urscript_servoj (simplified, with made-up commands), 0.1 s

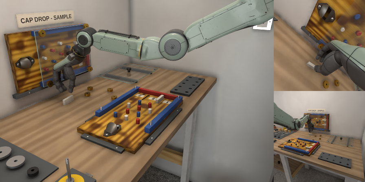R joints -55 54 44 -5 -62 9, 545 672 69, 0 0 -100, 68 74 -1, 22, tips 19 35 148, 31 77 150, 8 77 150, -14 49 79. Torso joints 644. Base. Camera -454 685 455, 87 -30 -39, -33 -95 0
servoj([-0.9629, 0.9401, 0.7690, -0.0930, -1.0745, 0.1530])
rq_move(206)
set_thumb([0.019, 0.035, 0.148])
set_index([0.031, 0.077, 0.150])
set_middle([0.008, 0.077, 0.150])
set_ring([-0.014, 0.049, 0.079])
set_torso([0.644])
set_base([0.000, 0.000, 0.0000])

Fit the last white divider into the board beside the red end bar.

servoj([-0.9631, 0.9345, 0.7728, -0.0939, -1.0670, 0.1555])
set_thumb([0.019, 0.036, 0.148])
set_index([0.031, 0.076, 0.150])
set_middle([0.008, 0.076, 0.150])
